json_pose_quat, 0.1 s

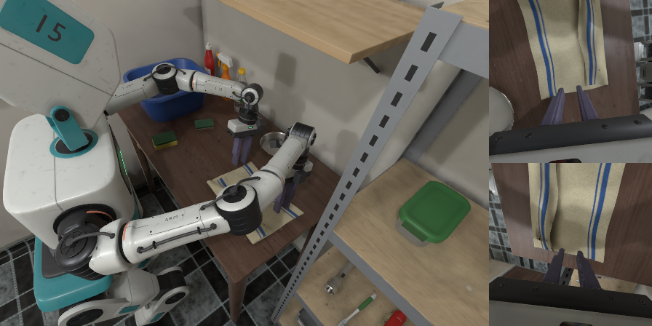R 554 -222 65, -21 -20 -96, 97 9 -24, 30. L 520 23 66, -22 -14 -97, -97 -11 24, 29. Base. Camera 205 -567 769, 34 59 -73, 89 -45 5
{"right": {"position": [0.554, -0.222, 0.065], "rotation": [0.015, -0.657, -0.739, 0.146], "gripper": 0.030}, "left": {"position": [0.520, 0.023, 0.066], "rotation": [0.127, 0.744, -0.656, -0.037], "gripper": 0.029}, "base": [0.000, 0.000, 0.000]}

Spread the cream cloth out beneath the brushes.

{"right": {"position": [0.598, -0.209, 0.061], "rotation": [-0.014, -0.658, -0.748, 0.088]}, "left": {"position": [0.564, 0.030, 0.062], "rotation": [0.068, 0.753, -0.654, -0.007]}}
